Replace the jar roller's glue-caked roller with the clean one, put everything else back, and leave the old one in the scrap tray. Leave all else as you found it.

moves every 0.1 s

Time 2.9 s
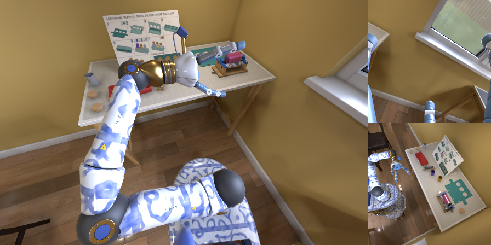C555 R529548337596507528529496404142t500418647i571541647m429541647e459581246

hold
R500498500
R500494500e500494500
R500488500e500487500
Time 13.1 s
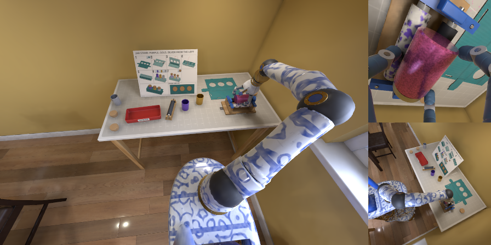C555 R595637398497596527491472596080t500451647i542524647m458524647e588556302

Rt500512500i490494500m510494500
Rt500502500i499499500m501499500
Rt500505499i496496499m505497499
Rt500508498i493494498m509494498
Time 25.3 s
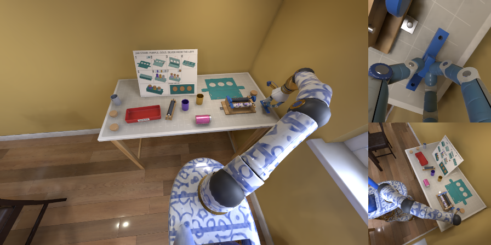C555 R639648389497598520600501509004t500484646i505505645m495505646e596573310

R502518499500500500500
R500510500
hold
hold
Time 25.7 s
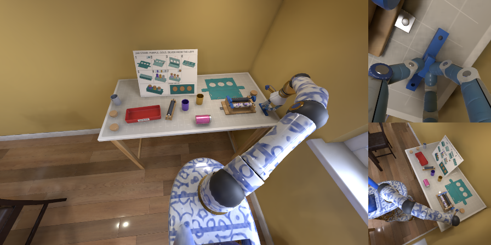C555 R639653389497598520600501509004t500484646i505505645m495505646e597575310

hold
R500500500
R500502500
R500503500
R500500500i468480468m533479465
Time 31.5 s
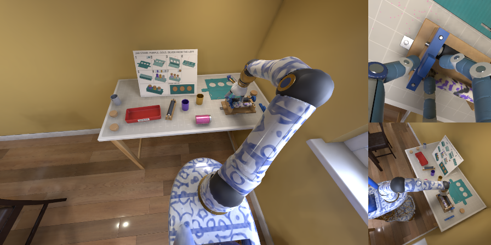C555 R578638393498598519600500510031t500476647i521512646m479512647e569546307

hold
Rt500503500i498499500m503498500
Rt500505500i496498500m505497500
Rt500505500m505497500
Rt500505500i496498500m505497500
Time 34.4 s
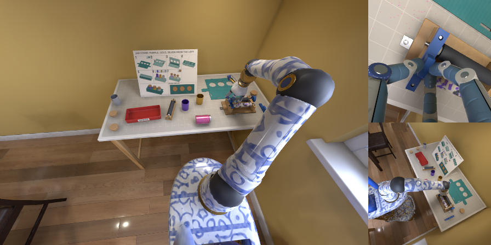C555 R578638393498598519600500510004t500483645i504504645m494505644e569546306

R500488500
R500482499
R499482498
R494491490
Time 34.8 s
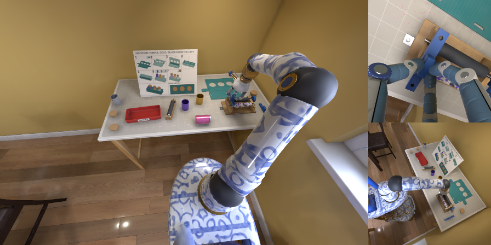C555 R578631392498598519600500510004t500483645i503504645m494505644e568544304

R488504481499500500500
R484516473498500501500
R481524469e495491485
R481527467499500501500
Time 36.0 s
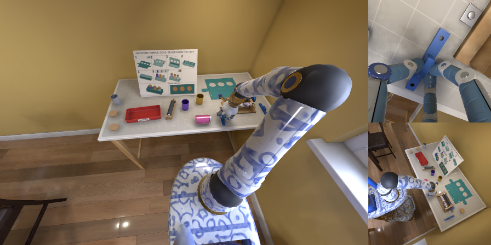C555 R565653370496599516599502510004t500483645i503505645m494505644e563539298

hold
R500500500
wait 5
Ri469479467
Ri470479467m530481470
R500500500t500521489i478484479m522486481
Rt500506497i495495495m505495495
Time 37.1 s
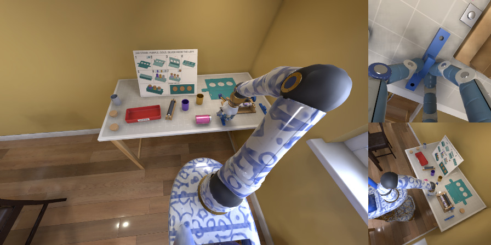C555 R565653370496599516599502510005t500483645i504505645m493505644e563539298

Rt500499500i503500500m497500500
Rt500499500i504500500m496501500
Rt500499499i504501500m496501500
Rt500499499i504501500m496501500
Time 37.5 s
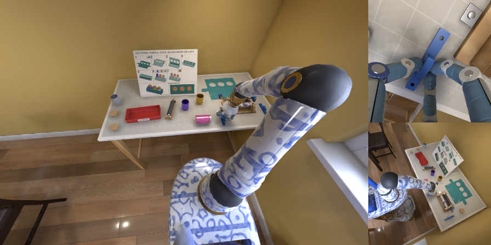C555 R565653370496599516599502510012t500480645i507506645m490506644e563539298

Rt500494500i509503501m491504501
Rt500492501i514506501m490505502
Ri511505501m492504502
Rt500499501i507503501
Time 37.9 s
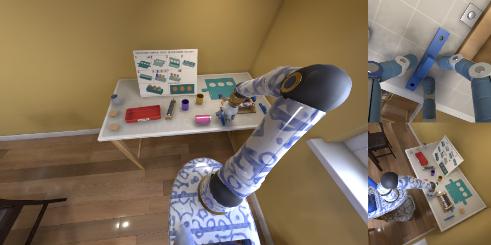C555 R565653370496599516599502510033t500472646i520511646m480511646e563539298

Rt500502501m498501501
Rt500504501
Rt500503500
hold
Ri499500500m501500500
hold
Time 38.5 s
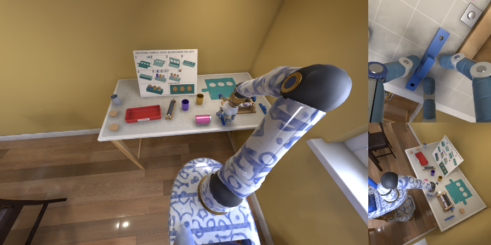C555 R565653370496599516599502510031t500476646i520512646m480511646e563539298

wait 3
R500500500
R500501500
hold
hold
R500498500t500499500i501501500m499501500
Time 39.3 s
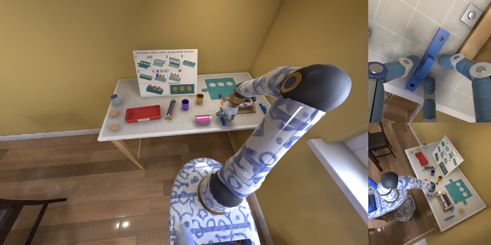C555 R565654370496599516599502510031t500476646i520512646m480511646e563539298

R501488498502499499500t500493500i506503500m494504500
R502479496506498497500t500488500i511506500m489506500
R502481496514494492500t500485500i513508500m487508500
R504487497522491488500t500490500
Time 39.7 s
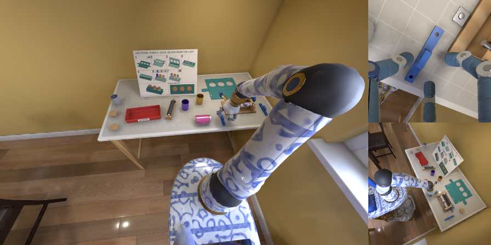C555 R565647369501596526599495514053t500464647i530517646m470517646e558534291

R506491498526489489500
R509493499527488490500
R512495500526487493500e521501480
R512496501524486496500e539508482
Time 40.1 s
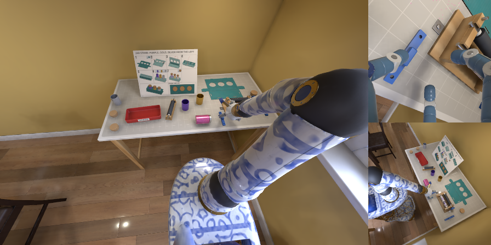C555 R569643370506579561593473525065t500460647i535521646m465520646e557531280

R512496502523483497500e549515484
R513497503521481495500
R516496504514480488500
R520496506507481481500
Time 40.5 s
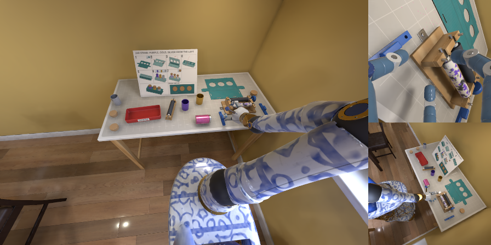C555 R574641372493559581580456540065t500460647i535521646m465520646e575537274

R521496507504482476500
R522497507503483475500
R522497507502482475500
R522497507502483475500
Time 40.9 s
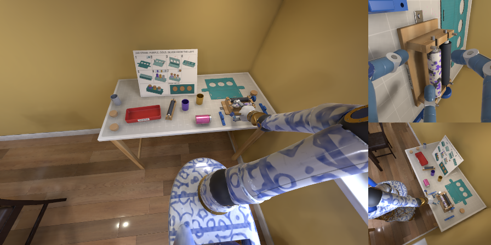C555 R583640375492558581546430555065t500460647i535521646m465520646e579540274

R523497507503483475500
R521497507502483475500
R518498506502486479500
R513498504502490485500
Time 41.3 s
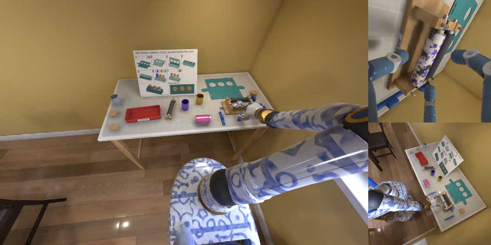C555 R592639378492558581504419558065t500460647i535521646m465520646e582541275

R508499502501494491500
hold
hold
R500506512
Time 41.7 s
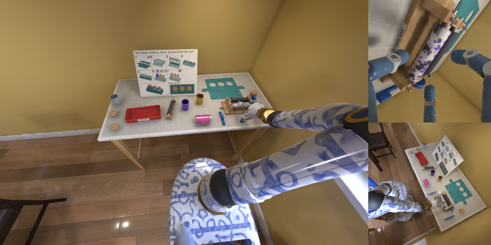C555 R594639378492558581494418557065t500460647i535521646m465520646e583542275

R500513524
R499515526
R498513520
R499507511
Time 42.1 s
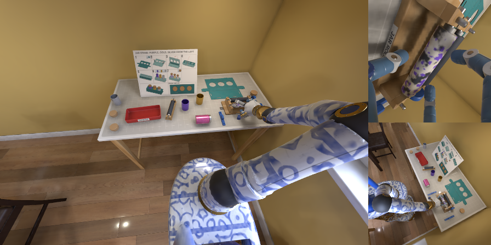C555 R594644388492558581494418557065t500460647i535521646m465520646e588548283

R500502504
hold
hold
Rt500503500i498498500m502498500
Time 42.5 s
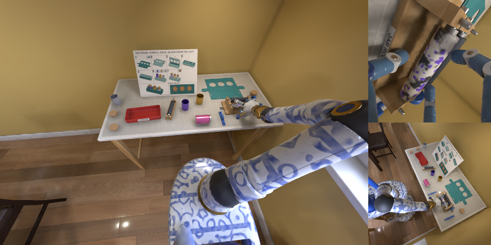C555 R594645389492558581494418557065t500460647i535521646m465520646e588548284

Rt500508500i493496500m507496500
Rt500512500i490494500m510494500
Rt500512500i490494500m510494500
Rt500512500i490494500m510494500
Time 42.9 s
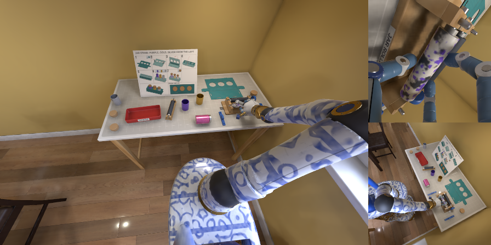C555 R594645389492558581494418557041t500473647i525515647m475515647e588548284

Rt500505500i490494500m510494500
Rt500501499i498499499m502498499
Rt500505498i496496497m505496497
Rt500508497i494495496m507495496
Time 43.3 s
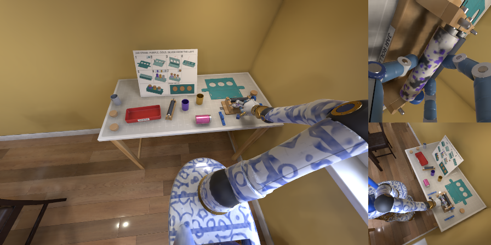C555 R594645389492558581494418557036t500474647i522514646m478514647e588548284

Rt500507497m507495496
Rt500509497i492494497m508494497
hold
hold
R500484500
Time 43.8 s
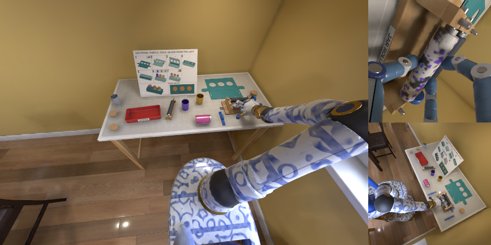C555 R594644389492558581495418557032t500474647i519514645m481514646e588548284

R497469500
R484466498
R469471498500499500500
R457482499
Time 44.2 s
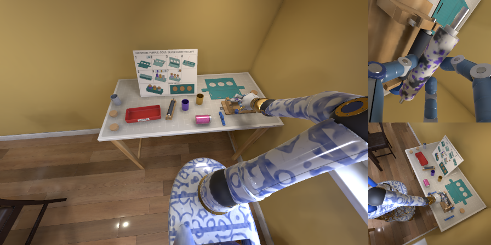C555 R585631388492558581494418557031t500474647i518513645m482513645e579540279

R450493498500499499500
R447499497
R446500496501499499500
R446499497
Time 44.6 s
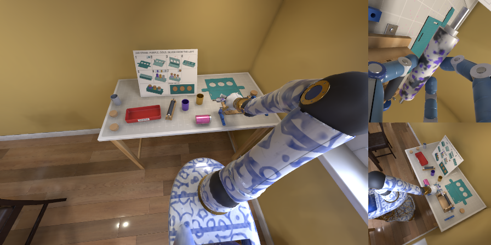C555 R562630387492557582492418557031t500474647i518513645m482513645e561533283

R446499497
R446500497
R447500497499499499500
R446500497498498500500
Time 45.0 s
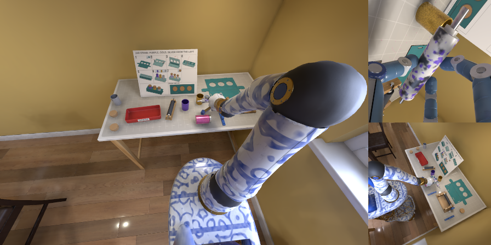C555 R538630386491558581491419557031t500474647i518513645m482513645e547530284

R446499497496496502500
R447499498491493504500
R447499498488491505500i496494498m504495498
R447499499487491506500
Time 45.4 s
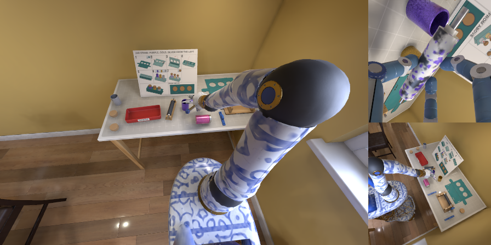C555 R515630384480567571489426567031t500474647i518513645m482513645e541529284

R446499499486491506500
R445499499486492505500
R445499499486494504500
R445499498486496503500
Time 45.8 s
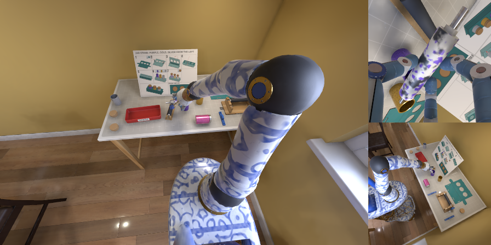C555 R491630383470579553486441580031t500474647i518513645m482513645e540531290

R446498498486497502500
R446498498487498500500
R445499498487500497500
R444499498487501495500
